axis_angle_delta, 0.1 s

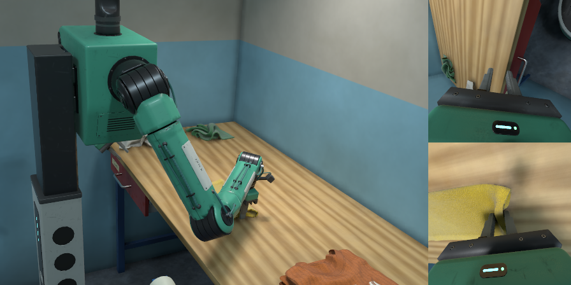R 487 -127 816, 0 12 -99, 1 -99 -12, 22. L 217 406 869, 64 0 -77, -77 0 -64, 31. Base. Camera -349 -1418 1696, 45 81 -37, 89 -46 6

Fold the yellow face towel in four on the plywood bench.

right position: -0.1 0.3 -0.3; rotation: 1.00 0.06 0.00 0.9; gripper: 1.7
left position: 0.0 0.0 0.0
base: 0.0 0.0 0.0
